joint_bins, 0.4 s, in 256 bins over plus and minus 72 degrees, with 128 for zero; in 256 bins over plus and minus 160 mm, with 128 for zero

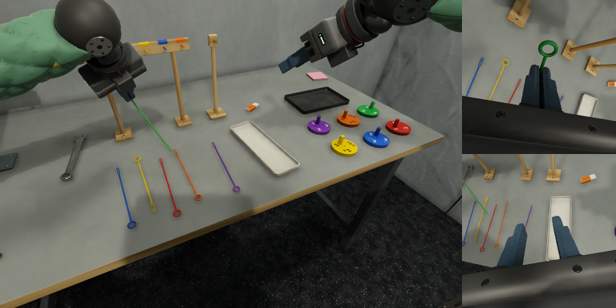R joints 8 104 17 143 87 -53 -138, 552 -321 1095, 69 29 -66, 39 -92 0, 36. L joints 86 32 -69 121 -119 99 103, 717 9 1008, 57 -8 -82, 30 -91 29, 3. Torso joints 499. Camera 138 -34 1268, 72 -27 -64, -35 -94 0

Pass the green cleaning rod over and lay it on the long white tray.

108 151 138 126 135 139 122 84 122 120 135 121 145 128 142 0 128
